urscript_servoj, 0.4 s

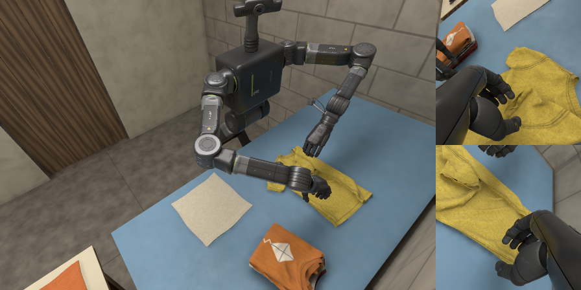R joints 77 45 -85 81 112 -58 -66, 519 -177 911, 10 2 -99, 3 100 2, 28, tips 15 25 124, 21 69 125, 4 69 125, -12 70 122, -28 72 109. L joints 94 33 -106 109 98 -44 -11, 367 12 929, -9 8 -99, -10 99 9, 29, tips 15 -25 124, 21 -69 126, 4 -69 125, -12 -69 121, -28 -72 109. Torso joints 324. Base. Camera 756 -721 1712, -61 39 -69, 61 79 -9
servoj([1.3414, 0.7919, -1.4850, 1.4053, 1.9629, -1.0146, -1.1460]) # right
rq_move(179) # right
set_thumb([0.015, 0.025, 0.124]) # right
set_index([0.021, 0.069, 0.125]) # right
set_middle([0.004, 0.069, 0.125]) # right
set_ring([-0.012, 0.070, 0.122]) # right
set_little([-0.028, 0.072, 0.109]) # right
servoj([1.6321, 0.5673, -1.8544, 1.9084, 1.7043, -0.7719, -0.1927]) # left
rq_move(178) # left
set_thumb([0.015, -0.025, 0.124]) # left
set_index([0.021, -0.069, 0.126]) # left
set_middle([0.004, -0.069, 0.125]) # left
set_ring([-0.012, -0.069, 0.121]) # left
set_little([-0.028, -0.072, 0.109]) # left
set_torso([0.324])
set_base([0.000, 0.000, 0.0000])

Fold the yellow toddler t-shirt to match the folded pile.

servoj([1.3396, 0.7169, -1.4863, 1.2741, 1.9875, -1.0072, -1.2094]) # right
set_thumb([0.015, 0.026, 0.124]) # right
servoj([1.6539, 0.4031, -1.9081, 1.9137, 1.5071, -0.6973, 0.1818]) # left
set_thumb([0.015, -0.025, 0.125]) # left
set_index([0.021, -0.068, 0.126]) # left
